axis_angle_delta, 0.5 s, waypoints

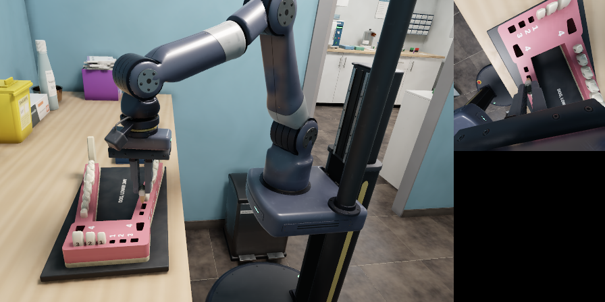R 489 240 108, 0 0 -100, 99 -13 0, 12. Base. Camera 457 803 453, -22 -88 -42, -98 20 8

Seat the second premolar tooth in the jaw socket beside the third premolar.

position: 0.0 -0.2 -0.7; rotation: 0.90 -0.41 -0.16 0.1; gripper: 0.0
base: 0.0 0.0 0.0
